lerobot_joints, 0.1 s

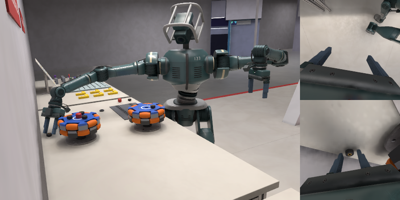R joints 75 75 -89 43 108 -51 -23, 485 -720 20, 47 -12 -88, 24 97 0, 42. L joints 114 77 -97 119 -77 101 -31, 361 339 173, 0 -1 -100, -96 -27 0, 110. Torso joints 354. Base. Camera 1619 -89 480, -96 -9 -26, -8 100 -4
{"right_j1.pos": 75.5, "right_j2.pos": 74.8, "right_j3.pos": -88.5, "right_j4.pos": 43.5, "right_j5.pos": 107.6, "right_j6.pos": -51.5, "right_j7.pos": -23.0, "right_grip.pos": 38, "left_j1.pos": 113.9, "left_j2.pos": 76.8, "left_j3.pos": -97.4, "left_j4.pos": 118.9, "left_j5.pos": -77.2, "left_j6.pos": 101.0, "left_j7.pos": -31.4, "left_grip.pos": 100, "t1.pos": 354.5, "forward.pos": 0.0, "left.pos": 0.0, "turn_left.pos": 0.0}

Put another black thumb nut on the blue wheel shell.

{"right_j1.pos": 74.4, "right_j2.pos": 73.0, "right_j3.pos": -88.2, "right_j4.pos": 40.8, "right_j5.pos": 108.7, "right_j6.pos": -51.1, "right_j7.pos": -24.5, "right_grip.pos": 38, "left_j1.pos": 113.9, "left_j2.pos": 76.8, "left_j3.pos": -97.4, "left_j4.pos": 118.9, "left_j5.pos": -77.2, "left_j6.pos": 101.0, "left_j7.pos": -31.5, "left_grip.pos": 100, "t1.pos": 354.5, "forward.pos": 0.0, "left.pos": 0.0, "turn_left.pos": 0.0}
